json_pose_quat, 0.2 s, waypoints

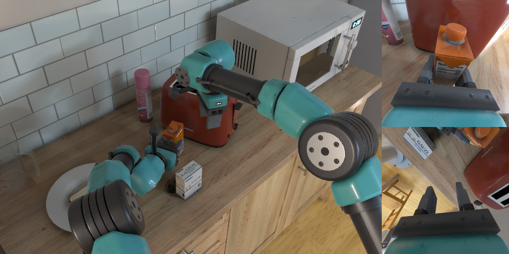R 762 -73 223, 1 1 -100, 100 -3 1, 43. L 853 11 63, 71 -68 -17, -69 -72 0, 42. Camera 27 256 901, 70 -26 -66, -34 -94 1
{"right": {"position": [0.762, -0.073, 0.223], "rotation": [0.001, -0.716, -0.698, -0.004], "gripper": 0.043}, "left": {"position": [0.853, 0.011, 0.063], "rotation": [0.240, 0.709, -0.288, 0.598], "gripper": 0.042}}

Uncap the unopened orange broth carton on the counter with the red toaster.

{"right": {"position": [0.775, -0.041, 0.215], "rotation": [0.000, -0.716, -0.698, -0.004]}, "left": {"position": [0.823, 0.021, 0.071], "rotation": [0.281, 0.687, -0.337, 0.580], "gripper": 0.041}}
